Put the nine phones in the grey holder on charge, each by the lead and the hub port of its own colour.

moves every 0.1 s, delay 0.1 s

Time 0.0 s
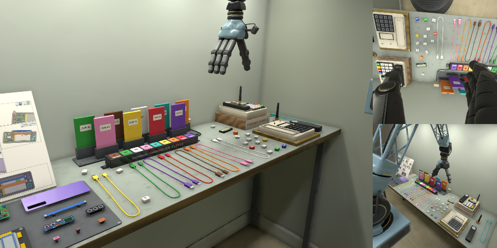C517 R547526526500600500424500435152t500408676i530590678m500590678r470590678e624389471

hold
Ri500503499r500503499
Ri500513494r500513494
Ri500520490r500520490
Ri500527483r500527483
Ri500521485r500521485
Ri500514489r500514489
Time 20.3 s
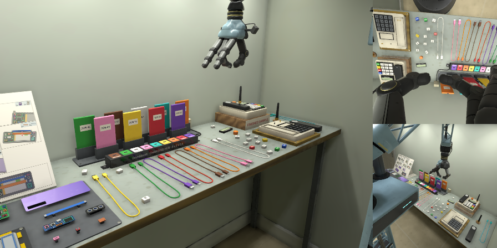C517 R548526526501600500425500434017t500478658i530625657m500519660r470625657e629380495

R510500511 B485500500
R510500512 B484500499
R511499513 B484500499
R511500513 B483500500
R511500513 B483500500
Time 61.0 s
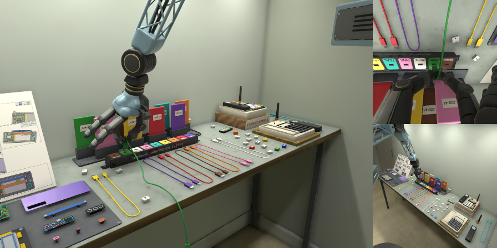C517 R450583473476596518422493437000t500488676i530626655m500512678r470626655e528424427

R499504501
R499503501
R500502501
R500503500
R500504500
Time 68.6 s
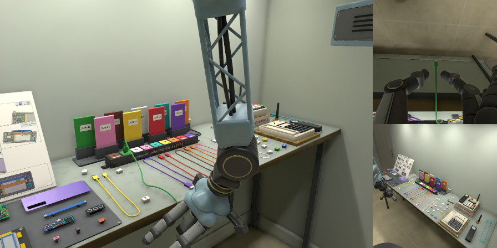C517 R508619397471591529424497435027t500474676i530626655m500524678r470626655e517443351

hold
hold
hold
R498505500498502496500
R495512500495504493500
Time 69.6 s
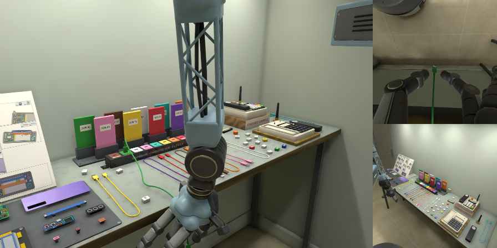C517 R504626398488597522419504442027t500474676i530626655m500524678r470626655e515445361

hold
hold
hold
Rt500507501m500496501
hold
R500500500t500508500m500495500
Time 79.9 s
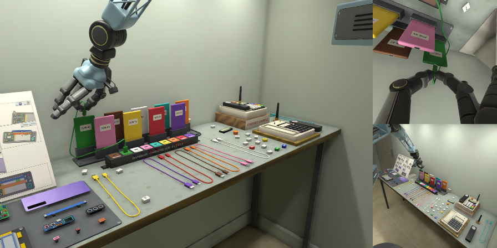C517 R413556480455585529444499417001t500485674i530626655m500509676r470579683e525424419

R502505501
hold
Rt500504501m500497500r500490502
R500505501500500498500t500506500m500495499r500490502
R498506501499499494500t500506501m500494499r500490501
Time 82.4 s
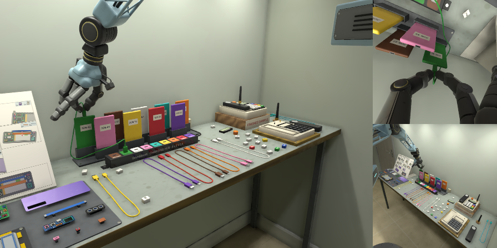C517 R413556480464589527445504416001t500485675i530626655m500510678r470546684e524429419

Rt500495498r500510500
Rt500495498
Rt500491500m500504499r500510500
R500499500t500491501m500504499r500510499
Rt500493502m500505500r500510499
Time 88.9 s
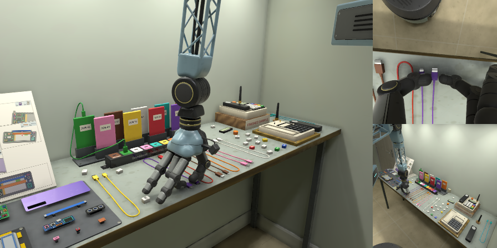C517 R503603429497600498427496432013t500482655i530623659m500518660r470625657e528420424

Rt500502503m500495500
Rt500498502m500497498
Rt500501500i500499501m500491495r500497503
Rt500504498i500495504m500486492r500493506
Ri500492507r500491508
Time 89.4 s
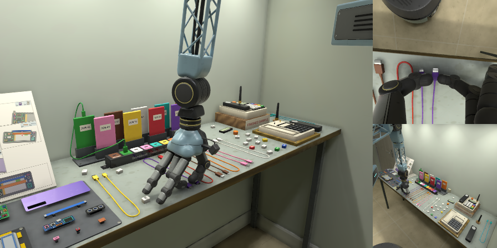C517 R503603429497600498427496432008t500484655i530622660m500515660r470623658e528420424

R501504500t500506498i500491507m500486493r500492506
R501501500i500492506r500492506
R501497500i500492505r500494505
R503494497i500494504
R505492493i500494504r500499500
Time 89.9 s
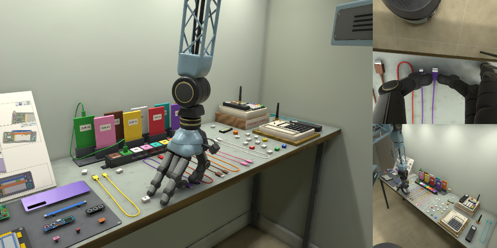C517 R503603429497600497427496432008t500483656i530610669m500514660r470609669e529420425

R509494485i500494504r500498501
R512497478501500501500t500509496i500496502m500486493r500495503
R514500474502500503500i500499500r500494504
R515502474502501505500i500499500r500495503
R515505475502501506500t500509495i500497501e496504493
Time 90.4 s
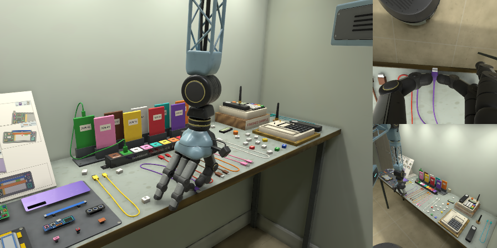C517 R509601419494600499427495432007t500483657i530603673m500514660r470604673e528416420

R514508479502501506500i500496502r500499500e495508495
R510511485502501504500i500495502e495512498
R506511491i500495502r500499500
R504508496501500501500m500487493r500497501
hold
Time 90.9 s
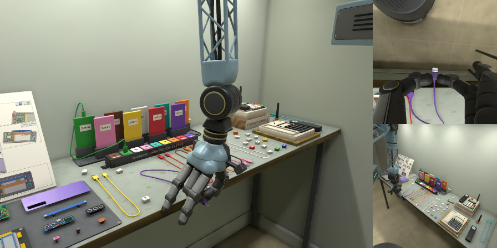C517 R514605411487599502426491433007t500483657i530596676m500514661r470602673e526420418

Ri500499501r500495502
Rt500508495r500495502
hold
hold
Rt500507496m500489495
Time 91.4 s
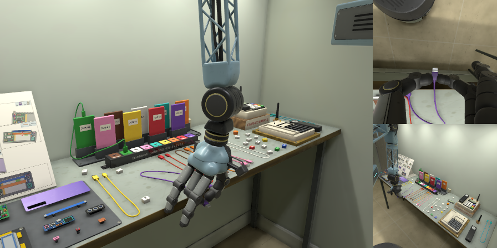C517 R514606411486599502426491433007t500483657i530595676m500514661r470596676e525421417

Rt500503498m500495498r500500501
R500499500t500499500m500501500r500501500
hold
Rt500498500r500501499
Rm500502500
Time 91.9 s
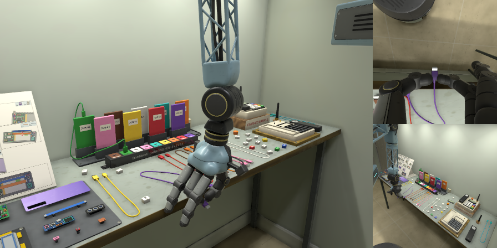C517 R514606411486599502426491433008t500483657i530595677m500515661r470596676e525421417

Rt500497500m500503500r500500499
Rt500494500i500507496m500507499r500506497
Rt500493500i500517491m500507499r500517491
Rt500495501i500517490r500517491
Ri500515490r500519487
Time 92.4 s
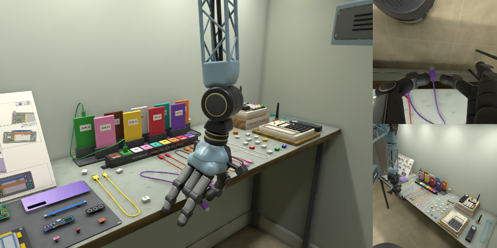C517 R514606411486599502426491433021t500477657i530607670m500522660r470608670e525421417

Ri500507494r500512490
Rt500499500i500508493r500509492
hold
hold
Rr500502499
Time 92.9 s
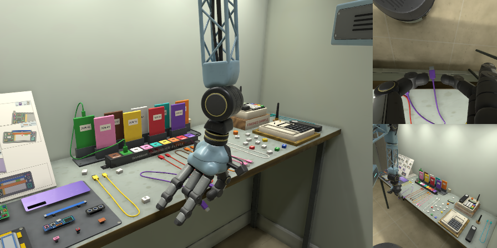C517 R514606411486599502426491433025t500475658i530613667m500523660r470624657e525421417

R500499500
R500495500499500500500
R500490500499500499500
R499485502495500495500
R498483502491500491500
R497482505490500490500
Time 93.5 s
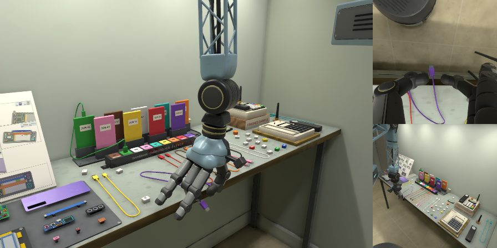C517 R514601411491600498426492434025t500475658i530613666m500523660r470625657e527417419

R497485506492500491500
R497490504495500494500
hold
R501500500499500499500
hold
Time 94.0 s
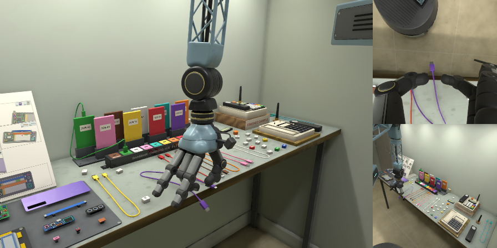C517 R513596413501599488425493434025t500475658i530613666m500523660r470625657e531412424

R500500500t500500505i500504497m500496501r500502498
Rt500504505
Rt500505504r500501499
Rt500505502m500496501
Ri500503497m500496501
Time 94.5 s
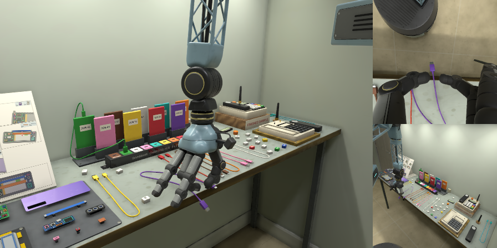C517 R513596413502599488425493434019t500477662i530615665m500520661r470626655e531412424

Rt500501501m500496501
Rt500500501m500496501
Rt500500501i500504497m500497501
Ri500504497m500499502
Rt500500501
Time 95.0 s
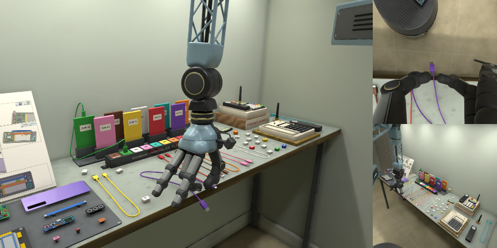C517 R513596413502599488425493434011t500479664i530614666m500514663r470626655e531412424

Ri500503497m500501502
Rt500499501m500502502
Rm500502502
Ri500504497m500502502
R500504501497501499500t500500501i500504497m500502502
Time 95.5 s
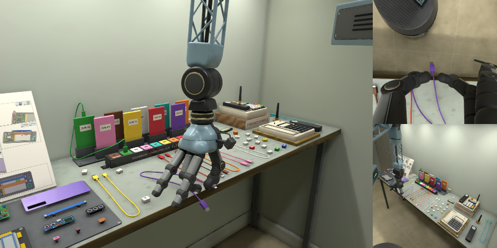C517 R513596413502599488425493434014t500479665i530612667m500516666r470626655e531412424

R499510503493502497500m500502502
R497515507489503494500i500503497m500502502
R496517508487503493500m500502502
R495515506489503495500m500502502
R496512506i500504497m500502502
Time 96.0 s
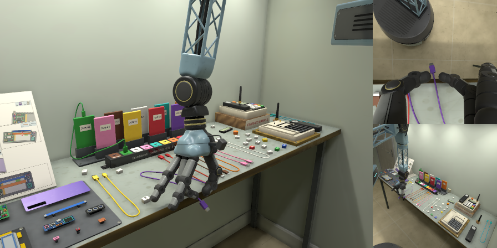C517 R512601414508596475422491438017t500479666i530613667m500519669r470626655e534422437

R497507503498500499500i500504497m500502502
R499502501499500500500t500499501m500502502
Rt500498502m500502502
Rt500497503m500502502
Rt500496504m500502502
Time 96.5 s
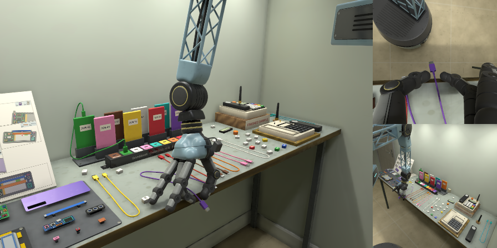C517 R511605416510595469421489440022t500477668i530613667m500523672r470626655e535427442

Rt500495504m500502502
Rt500499504m500496501
Rt500503503m500496501
Rt500504503m500496501
Rt500505502m500496501
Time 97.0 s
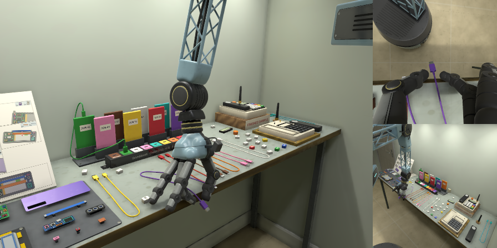C517 R511605416510595469421489440025t500473674i530613667m500522675r470626655e535427442

Rt500505502m500496501
Rt500507501m500496501
Rt500508500m500496501
Rt500509499m500496501
Rt500508499m500496501
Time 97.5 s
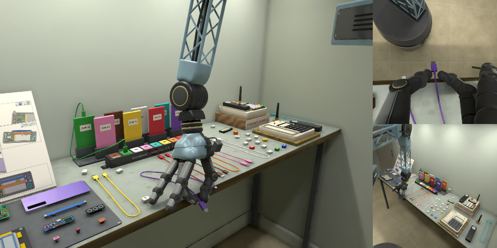C517 R511605416510595469421489440010t500483676i530613667m500516677r470626655e535427442

Rm500496501
Rt500503499m500495500
Rt500503499m500495500
Rt500505498m500494499
Rt500506497m500493498
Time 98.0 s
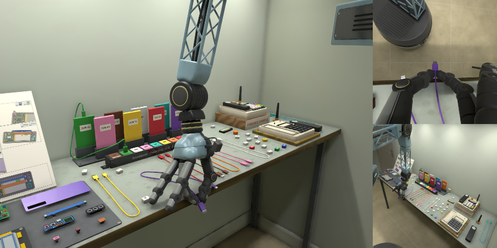C517 R511605416510595469421489440001t500488676i530613667m500512678r470626655e535427442

Rt500507496m500491496
Rt500508496
R504495496t500509495
R510485488
R515472481501500500500
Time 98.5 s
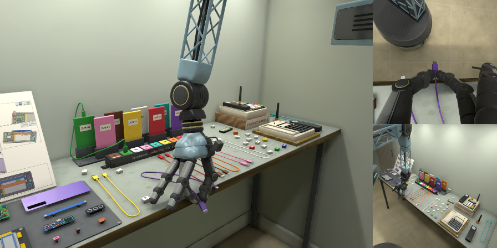C517 R511603415510595469421489440001t500488675i530613667m500512678r470626655e535426442

R518461477503500501500
R518452478504499501500
R514444483505499501500e515442477
R510440488506499501500e522440478
R506440493506500502500e526441477
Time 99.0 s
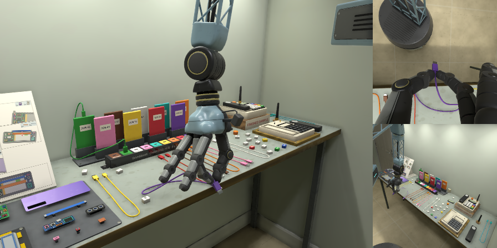C517 R519580405508597476421491439001t500488675i530613667m500512678r470626655e540403433

R505441496506499502500e528443476
R506442500507499502500e533445478
R510443504507499501500e538448482
R517445511507500501500e545451488
R524446519508500502500e553453495
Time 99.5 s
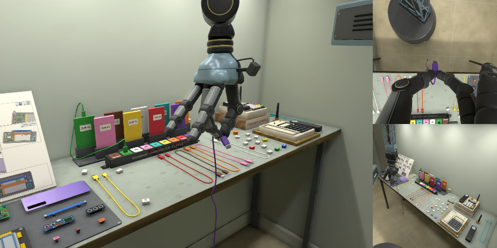C517 R523549405503599488422495437001t500488675i530613667m500512678r470626655e556373422

R533450527507499502500e558457499
R540456533506499501500e558462498
R545464538505500501500e554467494
R548472543503500500500e548473490
R546478548502500500500e540479490
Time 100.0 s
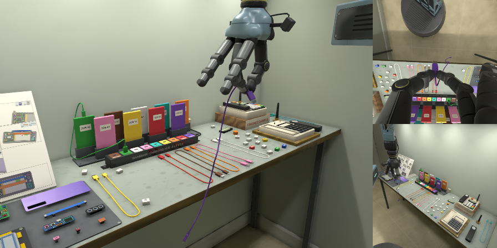C517 R542526421499600499423499436001t500488675i530613667m500512678r470626655e586351419

R539484555503499501500e530486494
R525493560504499503500e517495505
R507506563506498505500e502506519
R490517563507498507500e487516528
R476526558509497508500e473524530
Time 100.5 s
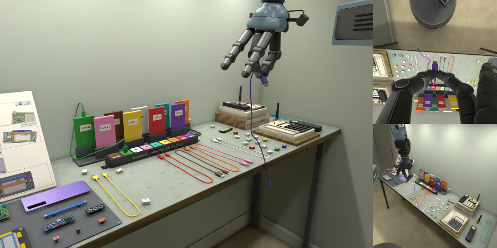C517 R555522451493600505425498434001t500488675i530613667m500512678r470626655e600346421

R468531553510497509500e463529527
R464533549510496510500
R464533549511496511500
R464534549511496511500
R464534548511497511500
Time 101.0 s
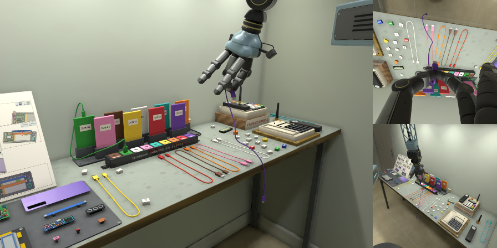C517 R538538478476595520429497429001t500488675i530613667m500512678r470626655e584361436

R464535548510497511500
R464537548509497510500e470548529
R465539548508497508500e473551530
R466541545507498507500e476553529
R469543540505498505500
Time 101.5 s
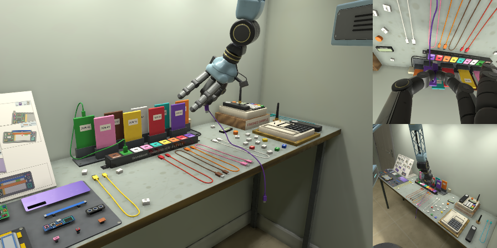C517 R520557504460586531433496425001t500488675i530613667m500512678r470626655e569384451

R474544533503499504500
R479541524
R484535516
R488528511
R493519507
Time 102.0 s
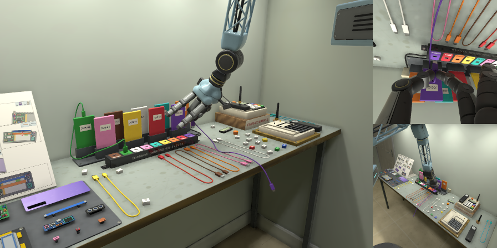C517 R509577518457584533435496425001t500488675i530613667m500512678r470626655e561408463

R497510503501500500500
hold
hold
hold
hold
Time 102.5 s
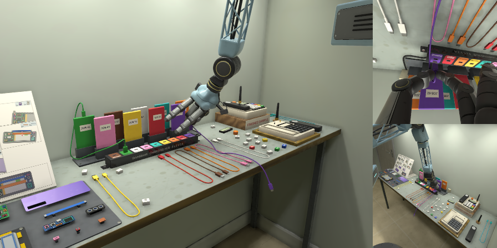C517 R508581519457583534435497424001t500488675i530613667m500512678r470626655e559413464

hold
hold
R499502501500495501500
R497505502499491501500
R498507504499489501500
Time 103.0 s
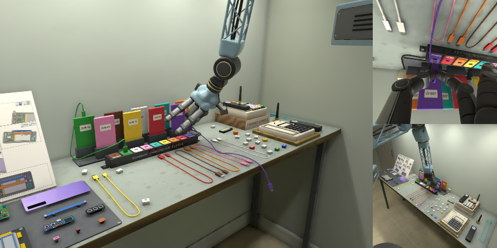C517 R507581519455583532438496422001t500488675i530613667m500512678r470626655e560414465

R498507503499489501500
hold
R500502500500497500500
R500500500500499500500
R500500500
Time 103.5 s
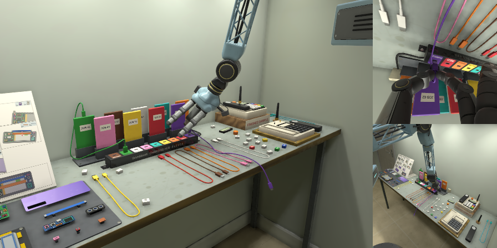C517 R506584520451583526448496415001t500488675i530613667m500512678r470626655e569417473

hold
hold
hold
R501498500500499502500
R503497500501498503500
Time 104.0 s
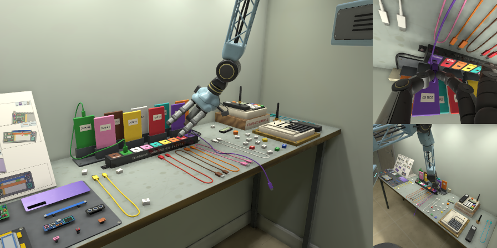C517 R506584520451583525448495415001t500488675i530613667m500512678r470626655e569417474

R505499500501497504500
R503501499501497504500
R502501499500498502500
hold
hold
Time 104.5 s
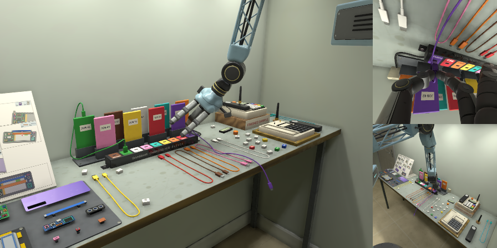C517 R507584520445580524452493413001t500488675i530613666m500512678r470626655e573418477

hold
hold
hold
R500501501500502497500
R499502501500504495500
R497502500
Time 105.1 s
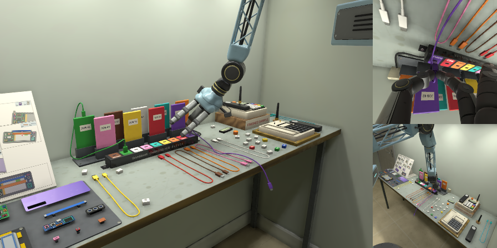C517 R508584520447581525451494413001t500488675i530613666m500512678r470626655e572418476

R497502500500502498500
R500502502
R500503500
R500504499t500502500i500503497m500496499
R500505500t500503500m500493498
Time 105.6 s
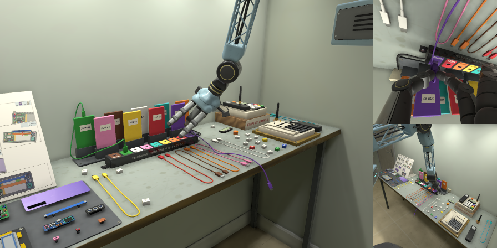C517 R507585520451583526448496415001t500488675i530613666m500512678r470626655e568418473

Rt500504500
R501505500t500505500i500504497
Rt500505500i500504497
hold
hold
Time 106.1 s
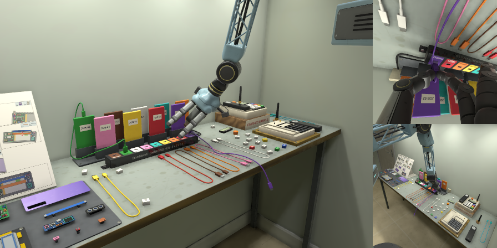C517 R506585520450583527448496415001t500489676i530612668m500513678r470626655e568418473

R502506499499501501500
R502508499498501502500
R502509499498501502500
R502510499t500499499m500493498
R502510499t500498498m500491497
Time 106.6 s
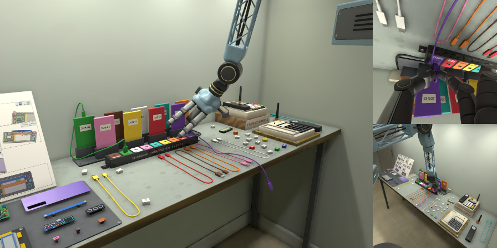C517 R506585521448582526447494416001t500490676i530612667m500514679r470626655e569419475

R502510499t500497498
R503510499t500497498m500491497
Rt500499499m500492497
Rt500501500
hold
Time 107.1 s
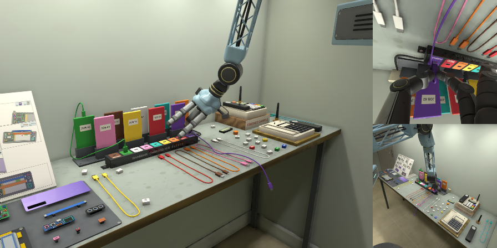C517 R506585520448581526447493416001t500487673i530612667m500512677r470626655e570420475

hold
R502502500
R502496500
R501493500t500502502m500496500
R502492500t500505501m500495500
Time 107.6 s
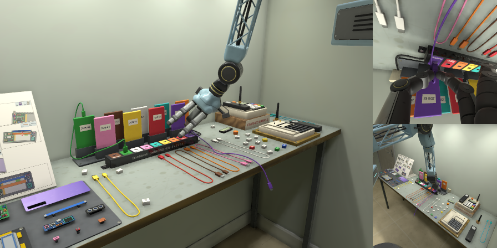C517 R507585520449582526447493416001t500487674i530612667m500511677r470626655e570418475

R502495499t500505501
R502499498t500506500m500493498
Rt500508499m500491497
Rt500508497
hold
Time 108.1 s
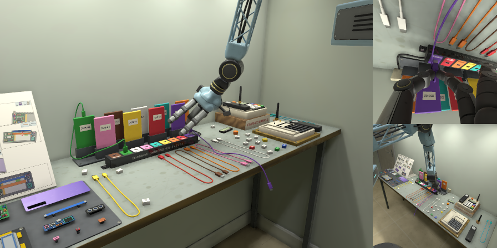C517 R507583520449582526447493416001t500488677i530612667m500512679r470626655e571416475

hold
hold
hold
R501501500503499503500
R502502499506499507500
